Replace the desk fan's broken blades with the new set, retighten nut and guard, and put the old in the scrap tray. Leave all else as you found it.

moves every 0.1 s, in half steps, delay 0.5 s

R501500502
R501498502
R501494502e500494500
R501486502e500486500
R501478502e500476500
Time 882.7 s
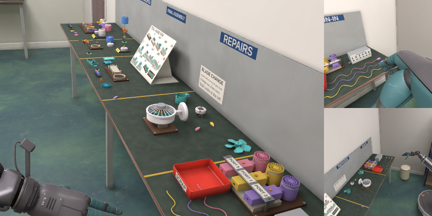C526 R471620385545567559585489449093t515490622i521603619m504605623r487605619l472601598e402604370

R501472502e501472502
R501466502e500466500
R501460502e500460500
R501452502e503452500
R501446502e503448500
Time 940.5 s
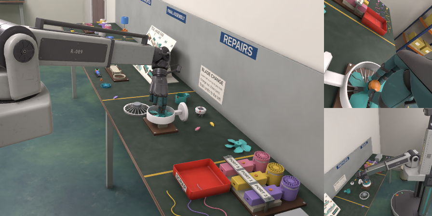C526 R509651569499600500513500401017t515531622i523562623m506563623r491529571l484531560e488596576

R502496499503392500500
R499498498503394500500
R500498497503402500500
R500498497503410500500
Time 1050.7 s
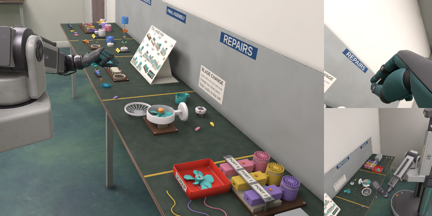C526 R457614592590544497544410499000t516544621i523555621m506551623r492530570l483531563e400608567

R503534500e500534503
R504538499e500538500
R503540500e498540501
R503540500e498540501
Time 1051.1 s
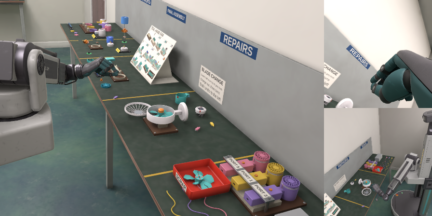C526 R457625592590544497544410499000t516544621i523555621m506551623r492530570l483531563e400618567

R502536499e498536501
R502538499e500540500
R503542500e498542501
R503538500e500538503
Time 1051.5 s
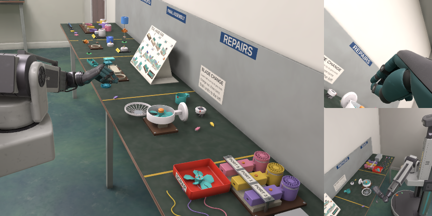C526 R457633592590544497544410499000t516544621i523555621m506551623r492530570l483531563e400626567

R503542500e498542501
R502544499e498544501
R502544499e498544501
R503542500e501542502
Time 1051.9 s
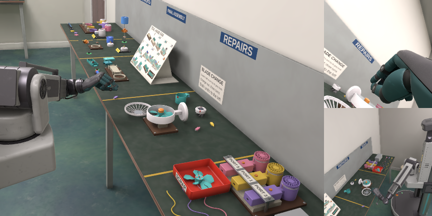C526 R457642592590544497544410499000t516544621i523555621m506551623r492530570l483531563e400635567

R503538500e500538503
R503530500e500530503
R503518500
hold
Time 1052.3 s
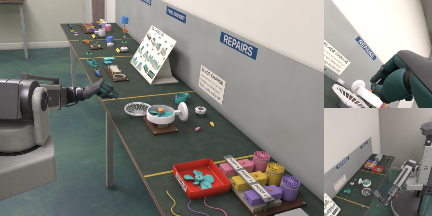C526 R457651592590544497544410499000t516544621i523555621m506551623r492530570l483531563e400644567

R502502499
hold
hold
hold
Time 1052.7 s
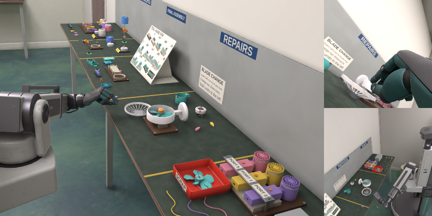C526 R457659592590544497544410499000t516544621i523555621m506551623r492530570l483531563e400653567

R506502500t500502500i500499500m500499500r499500500
R510506502t499495500i500504501m501506500r500501503l500500502
R513508502t499487501i501509502m501513501
R515508503t499485500i501511501m501514500r500501503l500500505
R515508503i500508501m500510500r499501503l500500505
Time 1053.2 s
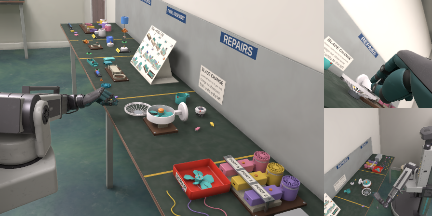C526 R457659592590544497544410499000t516544621i523555621m506551623r492530570l483531563e400654567

R515510503r499501503
R514510501t500498500r500501503l500501502
R514508501r500500502l500501502
R516508500
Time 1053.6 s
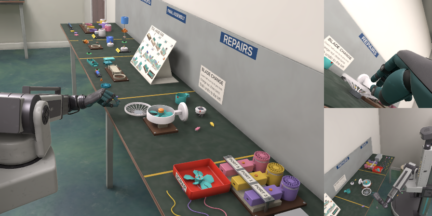C526 R459660593590544497544410499007t515537622i524561622m506559623r492530573l482531565e401654568

R517508501
R516508500
R516508500
R514506498
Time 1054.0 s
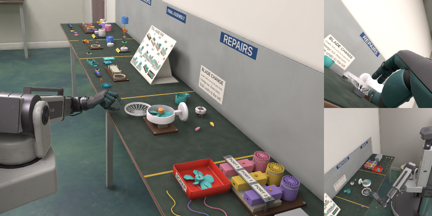C526 R461662593590544497544410499022t515529622i524566623m506566623r491532577l482531569e404656568

R513504500
hold
hold
hold
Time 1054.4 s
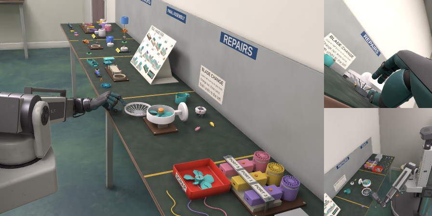C526 R464664593590543497543410499022t515529622i523566623m506566623r491531578l482532570e406658569

Rt500503500i500496500m500496500
Rt500504500i500495499m500495500
Rt500504500i500494499m500495500
Rt500504500i500496499m500495500
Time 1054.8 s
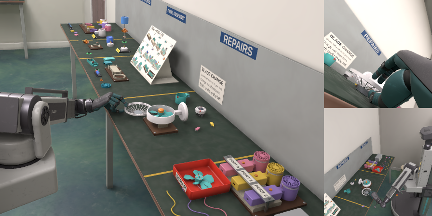C526 R466664593590544497544410499022t515529622i523567623m506566623r491531578l482532570e408658569

Rt500504500m500495500
Rt500504500m500495500
Rt500503500m500495500
Rt500504500m500495500
Rt500504500m500495499
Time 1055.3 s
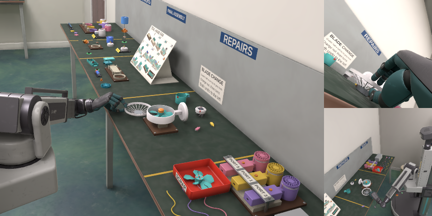C526 R466664593590544497544410499013t515533622i523561622m506561623r491531578l482532570e408658568

Rt500504498i500503500m500498498r500500499
Rt501513494i499498499m499494496r500499496l501500498
Rt502521490i499493498m499490494l502499496
R503498500t502520490i499490498m499488494r500499496
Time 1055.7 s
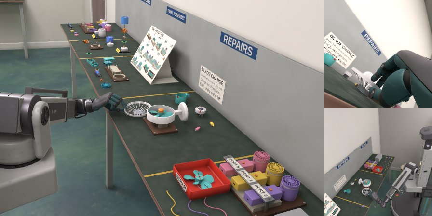C526 R466664593590544497544410499006t515536622i524560622m506556623r491531578l482532570e408658569

R501494502t501514493r500499496l502500496
R500490503t500513494i499495499m499490495r500499496l502500496
R500484506r500499496l501499496
R498482510t498508497i499499500m499494498r500499496l501499496
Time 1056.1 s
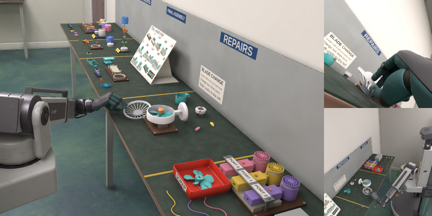C526 R466664593590544497544410499003t516540621i523561622m506554622r491531577l482532569e408658568

R496482511t497502499i500503501m498497500r500499496l500499496
R496484511t497503499r500499496
R498486510t497505499i500499500m499495499r500499496l500500498
R499490508t497506498m500495498r500500496l500501499
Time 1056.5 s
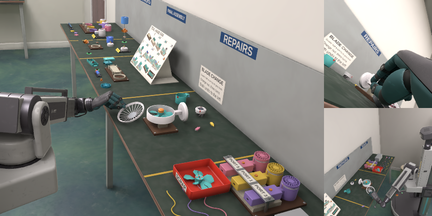C526 R466663594590544497544410499000t518544619i523555621m507551621r492530573l484531563e408657569

Rt497507498r500500496
Rt497509496i500498499m499494497l500501499
R502500499i500498499r500500497
Rt497510496
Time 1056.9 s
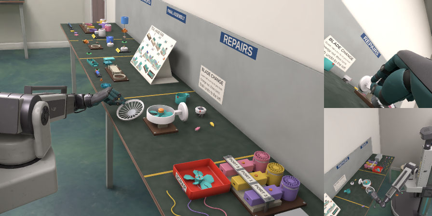C526 R465659596590544497544410499000t517543620i523557622m506550622r492529569l483530559e407654571

Ri500498500m500493497r500501497
R503500500
R504496502501500502500
R507490505505500503500t496510496r500500499
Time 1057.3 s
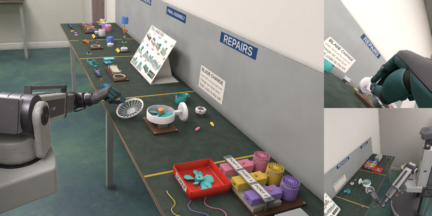C526 R465658597590544497544410499000t517543621i523555621m506550622r492528566l483531557e407653572

R507484505510498502500
R507482505511498501500
R508480506514498501500t496511494i499497499
R508480506518498503500t496513494i499496499m499491496
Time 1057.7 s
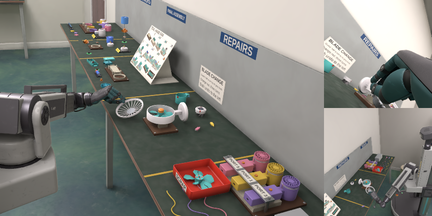C526 R465658597590544497544410499000t517543621i523555621m507550623r492529564l483531556e407653572

R510478505521496503500
R510476505524496503500t496514494i500496499m498491496
R507476505528496502500t496515493
R507476505531496502500t497517492i499496499
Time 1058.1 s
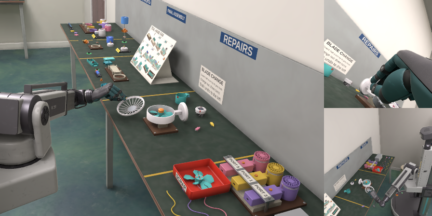C526 R465655598589545502545411492000t517543621i523555621m507550623r492529564l483531556e407650572

R508474503531496502500t497518491i499495498m498490494
R508474503530496504500t498519491m499489494
R505478503530496504500t498521489i499493497m498488493
R505478503532496504500m497488494
